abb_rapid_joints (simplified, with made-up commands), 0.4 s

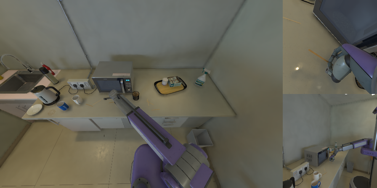R joints -44 77 181 -15 -55 37, 575 484 32, -19 -5 -98, 95 24 -19, 0, tips 18 40 104, 21 52 102, 7 32 75, -8 29 68, -17 31 60. Torso joints 697. Base. Camera 31 179 879, 62 5 -78, 8 -100 0
MoveAbsJ [-44.4,76.5,181.1,-15.4,-54.6,36.6], v10, fine, tool0;
g_MoveTo 0.0;
Set_thumb [17.6,39.6,103.8];
Set_index [20.7,52.0,101.6];
Set_middle [6.8,32.5,75.2];
Set_ring [-7.9,29.1,68.0];
Set_little [-17.1,30.7,60.0];
Set_torso [697.2];
Set_base [0.0,0.0,0.0];

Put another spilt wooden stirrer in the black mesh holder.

MoveAbsJ [-45.2,76.9,163.8,-20.4,-55.8,35.8], v200, fine, tool0;
Set_thumb [17.8,43.2,101.9];
Set_index [20.9,49.8,100.4];
Set_middle [6.7,32.3,75.4];
Set_ring [-8.0,29.2,66.4];
Set_little [-16.3,30.9,60.9];
